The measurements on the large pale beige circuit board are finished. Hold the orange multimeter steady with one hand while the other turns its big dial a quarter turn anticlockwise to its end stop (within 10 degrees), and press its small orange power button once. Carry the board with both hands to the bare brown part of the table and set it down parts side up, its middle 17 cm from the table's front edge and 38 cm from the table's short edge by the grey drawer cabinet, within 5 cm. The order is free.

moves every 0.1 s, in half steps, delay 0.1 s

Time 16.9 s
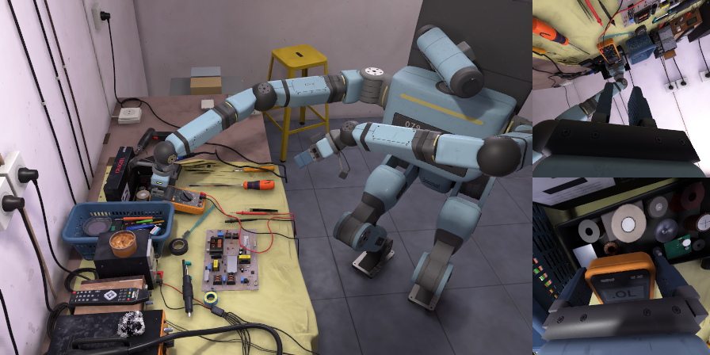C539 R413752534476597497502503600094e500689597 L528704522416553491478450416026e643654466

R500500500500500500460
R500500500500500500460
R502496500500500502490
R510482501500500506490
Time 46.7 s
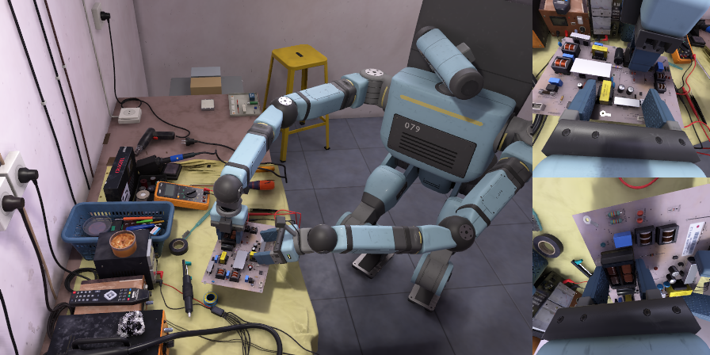C539 R478734471501600500598499480043e517685563 L500731459411541519520499598073e639724468

hold
hold
hold
hold
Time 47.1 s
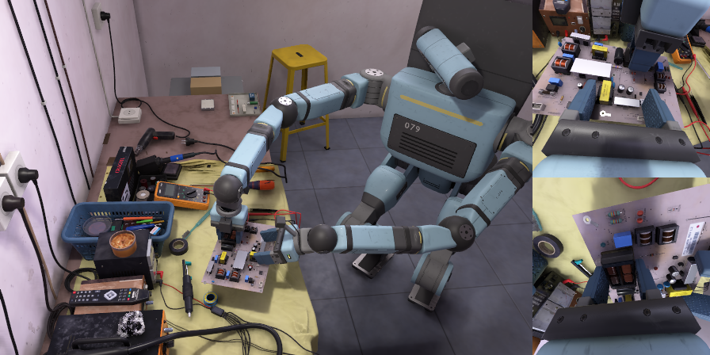C539 R478734471501600500598499480043e517685563 L500731459411541519520499598073e639724468

Le503484492
Le505472484
Le507468480
Le507468480
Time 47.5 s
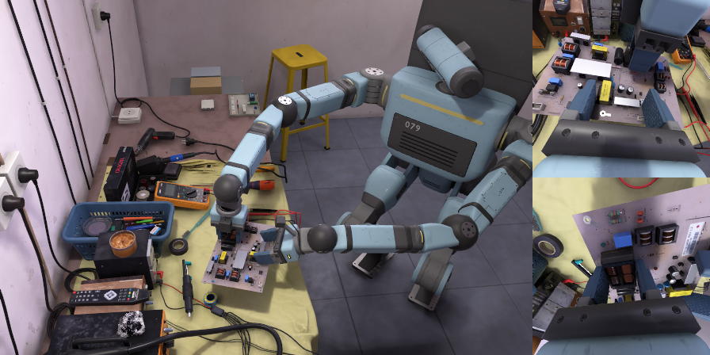C539 R478734471501600500598499480043e517684563 L500731459411541519520500598073e639721466

R503498510500500502500 L503500508
R510498533 L510500531498500500500
R516502559500502502500 L515500555498502500500
R521502582500504500500 L519502577
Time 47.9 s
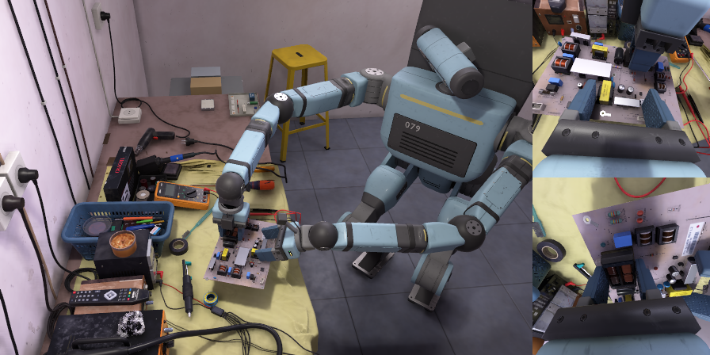C539 R479735474500600500598500480043e513684568 L501731462411541519520500598073e641718463

R526504598500504500500e447486613 L524502592500504500500
R529504608500504500500e454484621 L530502602500506502500
R533506612500504498500e462490620 L531504606500506502500
R531506614502504498500 L531504608500506502500
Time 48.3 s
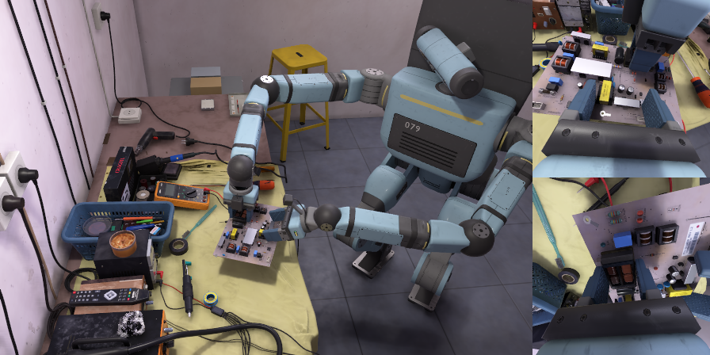C539 R485736494500600499597500476043e502681593 L506732481411541521523500597073e646718458

R531506614502504498500 L531504608500506502500
R531506614502504500500 L529506608500506502500
R531506614502504500500e493502610 L529504608500506500500
R531506614e501498610 L531504608500506500500
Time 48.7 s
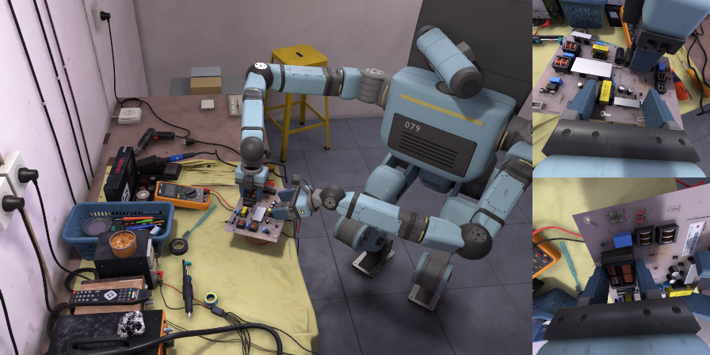C539 R494737522499600500596500472043e497681619 L513734508412541525527500596073e647723460

R531506612500502498500 L529504608500506502500
R531508612500504500500 L529506608500508502500
R529506612502504500500 L529504608
R531506612502502498500 L529504608500506502500
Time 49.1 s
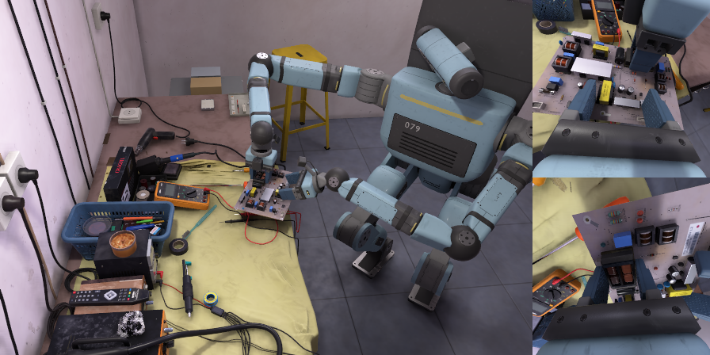C539 R501739547500600499595500468043e499683644 L520736532413541528530500595073e645732466

R531508612500504498500 L529506608500508502500e483530541
R531508612500506500500 L529506606500510502500e481524541
R533508610502508500500 L529506604500510502500e481524543
R533510610502510500500 L530508602500514500500e481518541
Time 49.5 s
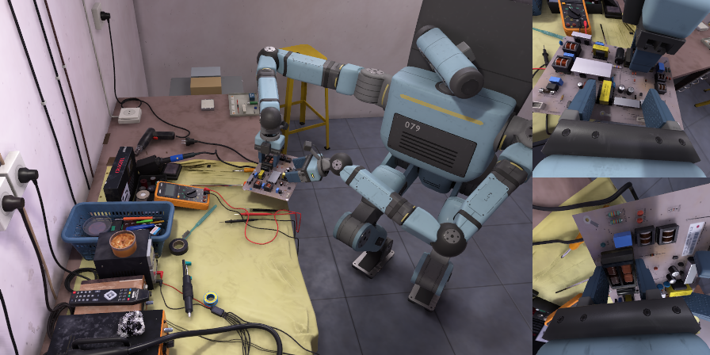C539 R508741572500600499593500463043e507687669 L527737556415541532535500594073e640739476

R535512610500514500500 L528510600500518502500e480510537
R535512608500516500500 L526512598500520502500
R537514609502518500500 L526512596500522500500
R539514609502522500500e604532603 L526514594500526500500
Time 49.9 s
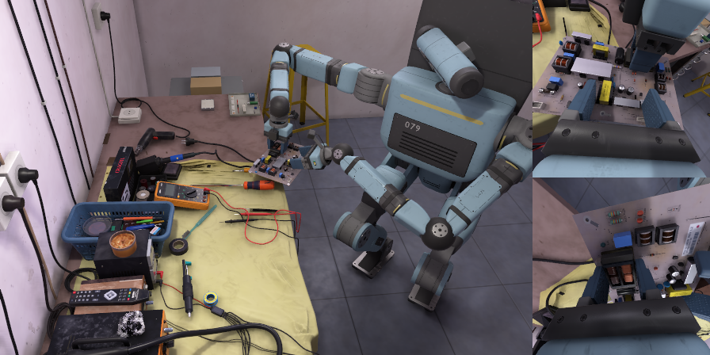C539 R516744596500600499587500451043e523693693 L533740578420541543547500588073e636742485

R539516605502524500500 L524514592500528502500
R538518601500522500500 L522518588500526502500e476486529
R536522594500520500500e622516572 L523520584500524502500e478488529
R531532578502514500500e605510553 L520530569500518502500e484500529
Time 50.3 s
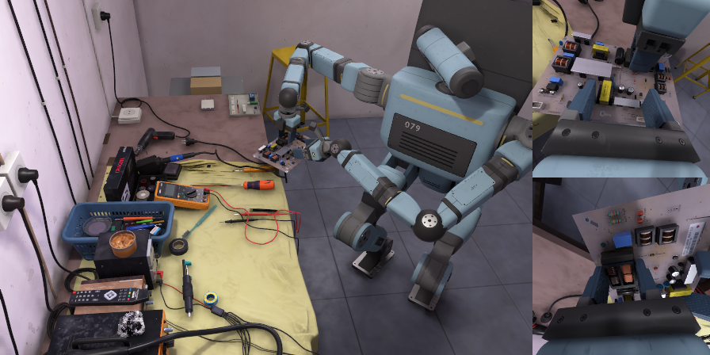C539 R525748619500600499576500435043e548698714 L538744599430541558564500577073e631740492

R520540559502508500500e580506535 L515540553500512502500
R513544541502506498500 L510542537500508500500
R508540525 L507538522500506500500e495498510
R503532510 L503530510500502502500e494490500
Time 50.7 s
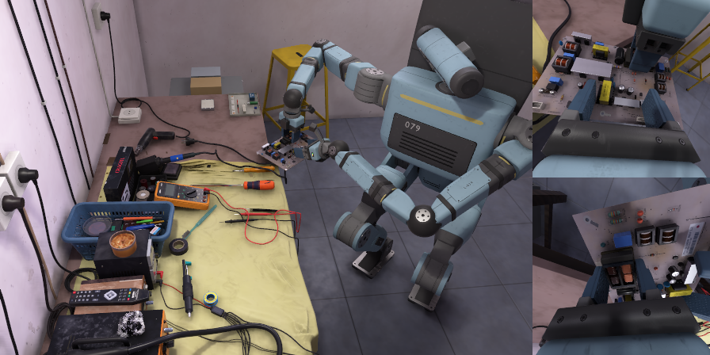C539 R530756631500600500571500429043e567700723 L541752609435541564570499572073e629742498

R500522504 L502522502e496492496
R500510502
R500504502
hold
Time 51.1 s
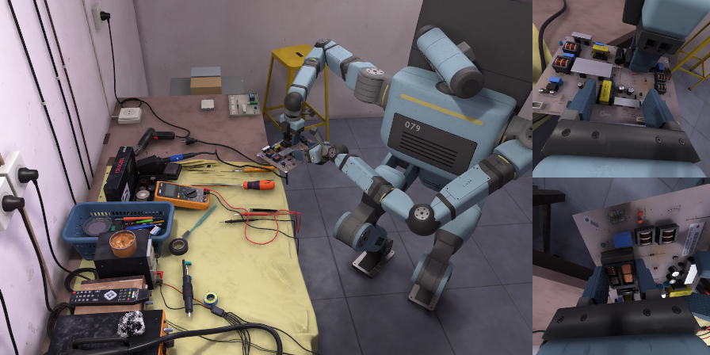C539 R530760632499600498570500429043e569700724 L541757610435541564570501571073e628740498

R500502502504498498500
hold
hold
L500504500502500498518
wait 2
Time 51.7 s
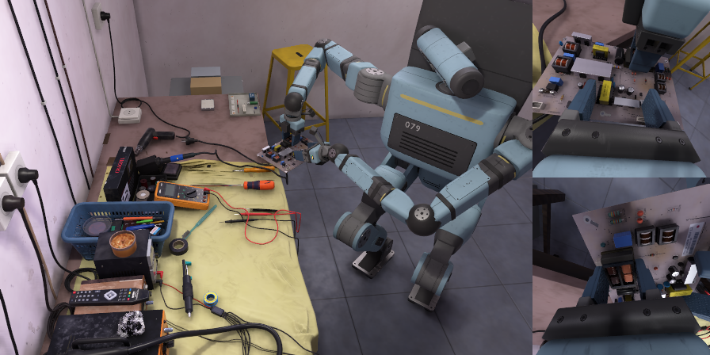C539 R530760632498600498570500429043e570700724 L541757610434541564570501571073e628741498

hold
hold
hold
L501496490
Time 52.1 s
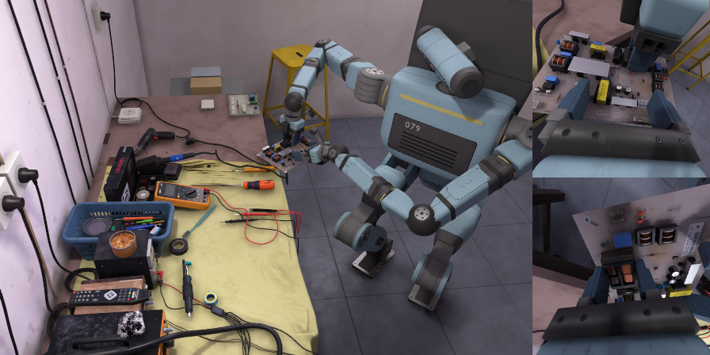C539 R530760632498600498570500429043e570700724 L542757611435540565571500571089e628741498

L512482477
L526466466498500498500
L543454459496500496500
R496500502504492496500 L551446451494500496500e518466437
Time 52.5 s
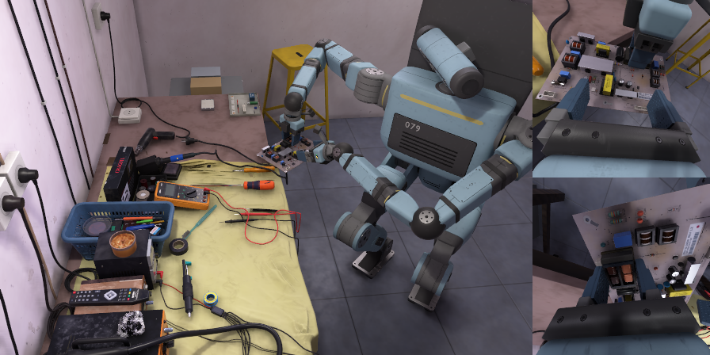C539 R530760632499600498570499429043e570700724 L545753606435541564570500571091e629739493

R488498505504478496500 L558442446494500494500e516452431
R475496508506464498500 L558442446493500492500
R461498516504452500500 L551448449493500492500
R451500519504444498500e484490497 L543456459493502492500
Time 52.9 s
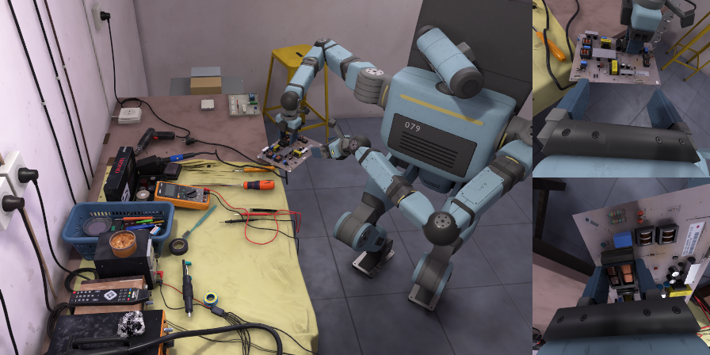C539 R526760634499600499582500443043e569699724 L558739593438548561570500571091e633730478

R440500522504442498500e480492495 L534466468494502494500
R430496522500442500500e480492493 L521478479496500496500
R426498521498442502500e480492493 L511490491
R421500519498442502500e473498488
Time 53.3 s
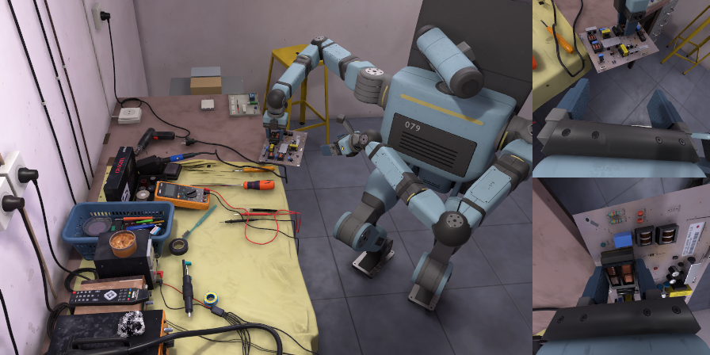C539 R514760638501600501598499480043e565696723 L564732587440553560571500571091e636722470

R417498515500442500500e463500484
R415496511500442500500e457494481
R413496508500444500500e453496477
R412498504498446500500e454502475
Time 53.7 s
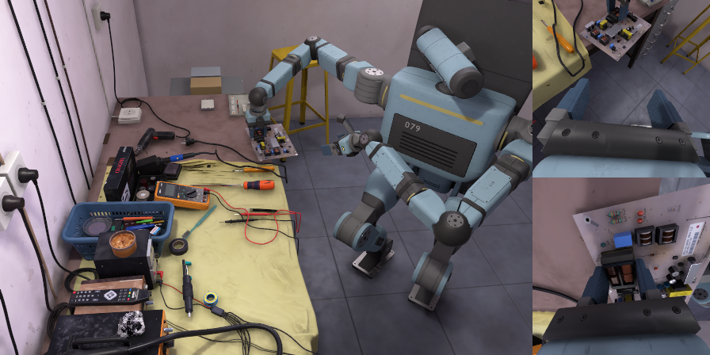C539 R494761642500600501595499531043e557695719 L565732587440553560570500571091e636722470

R412498500498448500500e446496468
R412498498500450500500e448498469
R412496496500450500500
R416496497498454500500
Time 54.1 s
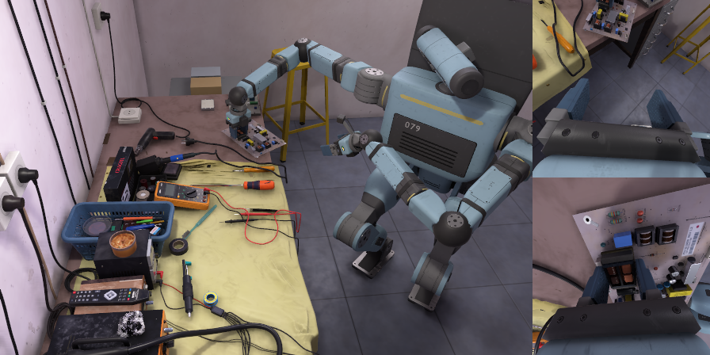C539 R476761643500600501578499562043e545695713 L565732586440553560570500571091e636722470

R426498495498460500500
R440498494500468500500
R454498495500476500500
R468498498500484500500
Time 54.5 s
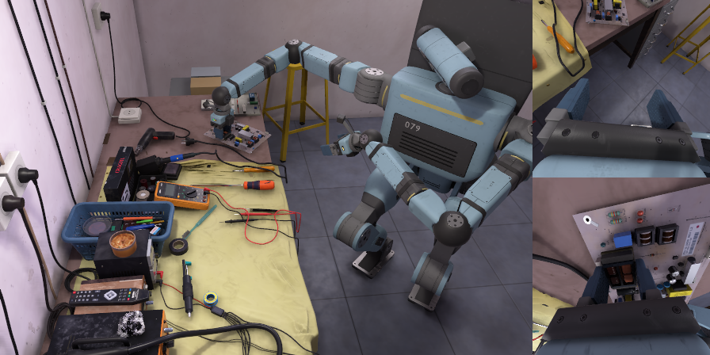C539 R458761642500600500553500585043e535694705 L565732587440553560570500571091e636722470

R486498499500492500500
hold
hold
R502500500500500500513
hold
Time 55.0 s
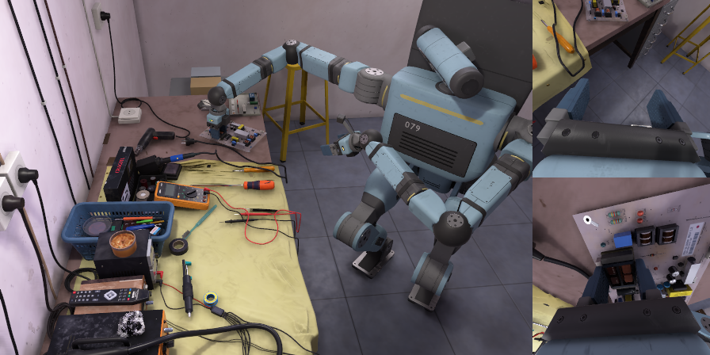C539 R455761642500600500548500588043e532693703 L565732587440553560570500571091e636722470

R500500500
hold
R500490500
R500468500
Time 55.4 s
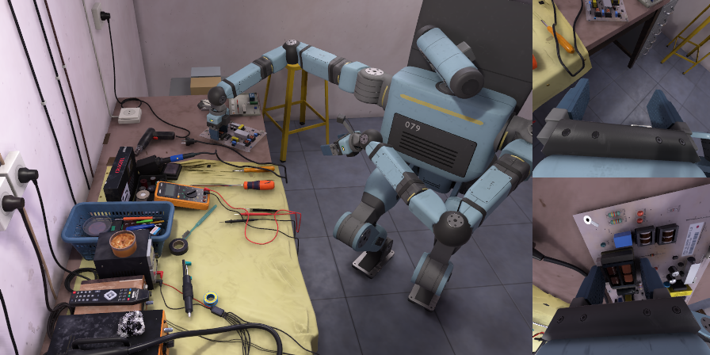C539 R455761642500600500548500588056e532693703 L565732587440553560571500571091e636722470

R492444499
R476426500
R462422500
R452430499
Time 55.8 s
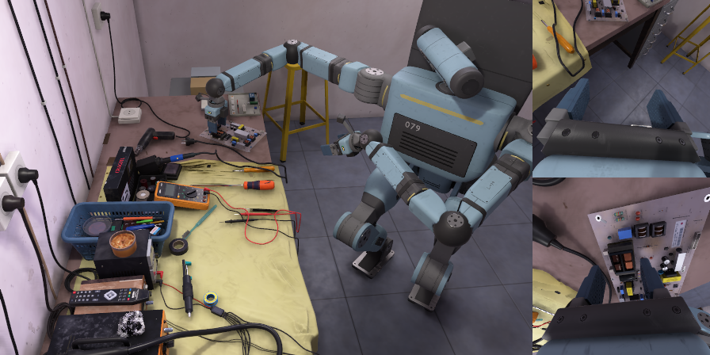C539 R454752642500600500548500588056e532693703 L565732587440553560571500571091e636722470

R450444501
R458458501
R472472500
R488486499500500500500
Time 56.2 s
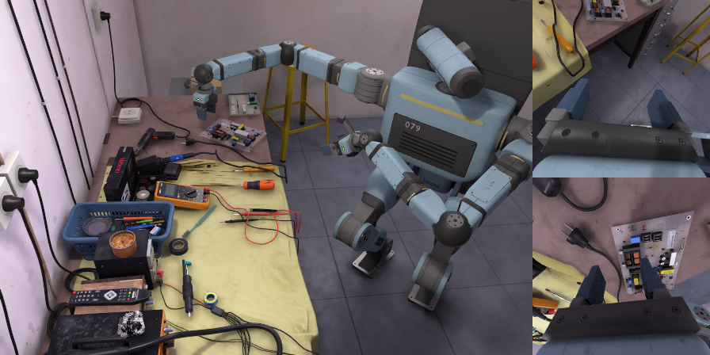C539 R443736642500600500548500588056e526692697 L565732587440553560570500571091e636722470

hold
hold
hold
hold
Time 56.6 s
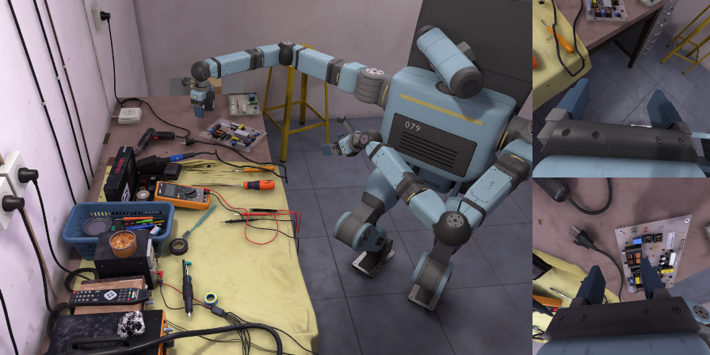C539 R441734642500600500548500588056e525692696 L565732587440553560570500571091e636722470

hold
hold
hold
hold
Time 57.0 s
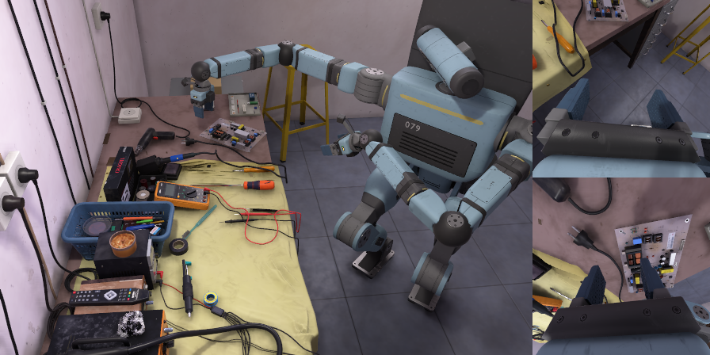C539 R441734642500600500548500588056e525692696 L565732586440553560570500571091e636722470

hold
hold
hold
hold
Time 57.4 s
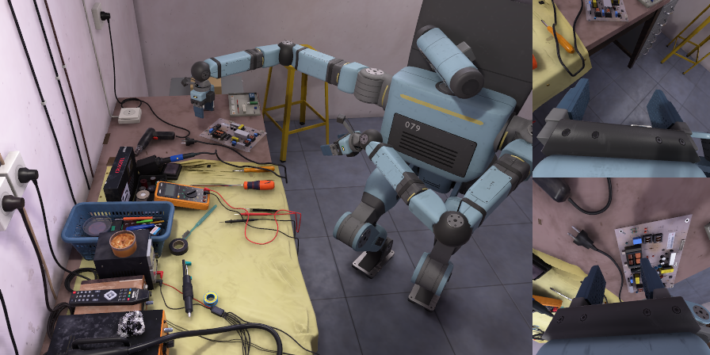C539 R441734642500600500548500588056e525692696 L565732586440553560570500571091e636722470

done
